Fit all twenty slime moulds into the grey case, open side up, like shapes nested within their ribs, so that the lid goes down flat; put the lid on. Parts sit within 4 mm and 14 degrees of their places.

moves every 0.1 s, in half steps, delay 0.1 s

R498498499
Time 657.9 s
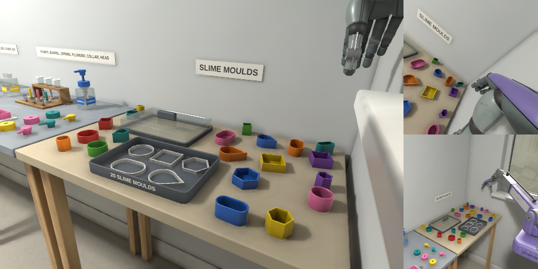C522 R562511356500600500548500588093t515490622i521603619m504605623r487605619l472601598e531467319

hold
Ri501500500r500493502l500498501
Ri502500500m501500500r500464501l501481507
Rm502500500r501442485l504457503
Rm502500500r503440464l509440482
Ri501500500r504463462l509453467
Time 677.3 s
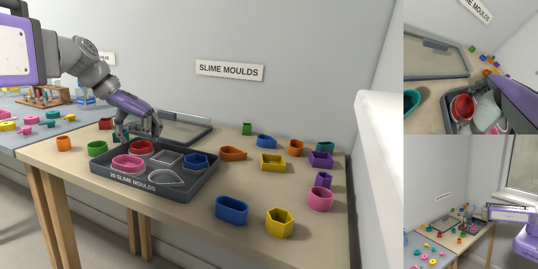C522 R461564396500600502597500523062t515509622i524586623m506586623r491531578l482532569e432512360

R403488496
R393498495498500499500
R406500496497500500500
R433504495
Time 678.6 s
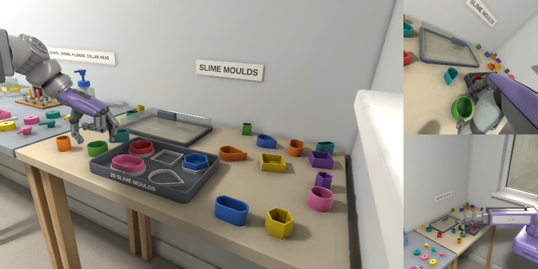C522 R435566395500600500597500523060t515510622i524585623m506585623r492531578l482532570e410512360

R500514500i500491500m500495500
R500506500t500502500i500497500m500495500
Ri500497500
Rt500502500
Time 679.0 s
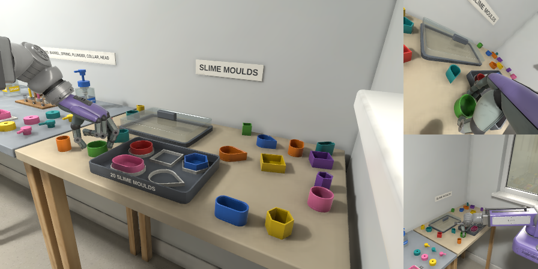C522 R435569395500600500597500523048t515514622i524577623m506578623r492531578l482532570e410515360

Rt500503500
R501496498t500500499i500497500
R503482497t500504499i500495499m500496499r500499498l500500499
R507464498t500507499i500494500m500495499r500499496l501499496
R527448502500496500500t500508499
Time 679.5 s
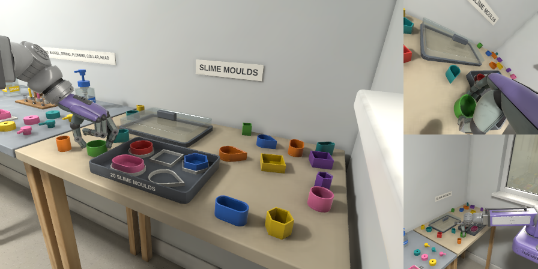C522 R435567395500600500597500523046t515515622i524575623m506576623r492531578l482532570e410514360

R552444507500490500500t500509499i499496500r500499496l502499496
R586460508500482500500i499495499r500499496l501500496
R610482507500478500500t501506499i499496499r500499496l501500496
R607498502501478498500t501505500i500497500m500498500r500499496
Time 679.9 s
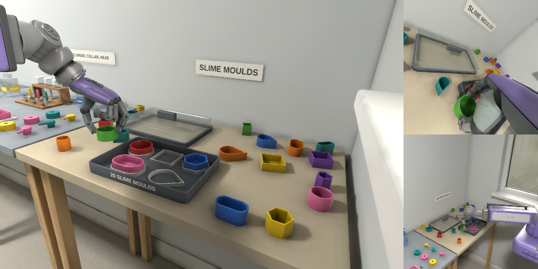C522 R445558396500600500595500530044t515515622i524574623m506575623r492530573l483531564e419506359

R586504495501482498500m500497500r500500497l501500500
R553512493501488498500t501509499i500495500r500500497
R525518495t500507499i499496499m500497499r500500497l501500500
R508514497t500505499m500498499l500500501
